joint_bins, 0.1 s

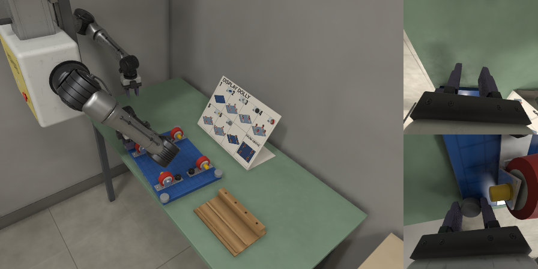R joints 39 23 -93 114 37 -89 98, 263 -26 40, 0 0 -100, -8 -100 0, 39. L joints 80 46 -113 115 70 -66 -26, 420 211 149, 0 0 -100, 98 -17 0, 36. Torso joints 484. Base. Camera -191 -1106 1052, 50 59 -63, 79 -61 6

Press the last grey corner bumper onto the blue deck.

128 128 128 128 128 128 128 141 128 128 128 128 128 128 128 98 128 128 128 128
